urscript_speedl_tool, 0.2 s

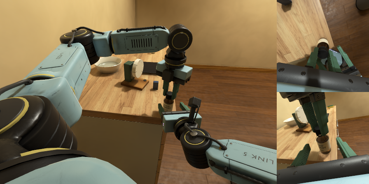R 125 340 393, -8 22 97, 100 -1 8, 74. L 121 306 426, 1 100 1, 74 0 -67, 26. Camera 398, 0 57 82, 100 0 0

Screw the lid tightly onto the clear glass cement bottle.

speedl(in_tool([0.010, 0.001, -0.107, 0.00, 0.00, 0.00]), a=5) # right
rq_move(83) # right
speedl(in_tool([0.000, 0.000, -0.002, 0.00, 0.00, 0.00]), a=5) # left
rq_move(252) # left
